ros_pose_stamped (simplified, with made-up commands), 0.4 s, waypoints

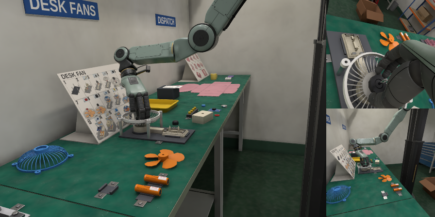R 553 96 875, 0 0 -100, -68 74 0, 45, tips 19 24 149, 31 88 150, 8 88 150, -13 48 79. Base. Camera 88 969 1156, 38 -89 -25, -93 -37 -6
pose: {position: {x: 0.5533, y: 0.0960, z: 0.8748}, orientation: {x: -0.364, y: 0.931, z: 0.002, w: 0.000}}
gripper: {position: 0.0454}
thumb: {thumb_x: 0.0193, thumb_y: 0.0237, thumb_z: 0.1486}
index: {index_x: 0.0309, index_y: 0.0882, index_z: 0.1503}
middle: {middle_x: 0.0083, middle_y: 0.0881, middle_z: 0.1501}
ring: {ring_x: -0.0133, ring_y: 0.0484, ring_z: 0.0794}
base: {forward: 0.0000, left: 0.0000, turn_left: 0.000}

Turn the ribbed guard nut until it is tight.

pose: {position: {x: 0.5543, y: 0.0958, z: 0.8750}, orientation: {x: -0.350, y: 0.937, z: -0.001, w: 0.002}}
gripper: {position: 0.0346}
thumb: {thumb_x: 0.0193, thumb_y: 0.0287, thumb_z: 0.1486}
index: {index_x: 0.0309, index_y: 0.0822, index_z: 0.1504}
middle: {middle_x: 0.0083, middle_y: 0.0831, middle_z: 0.1501}
ring: {ring_x: -0.0133, ring_y: 0.0484, ring_z: 0.0795}
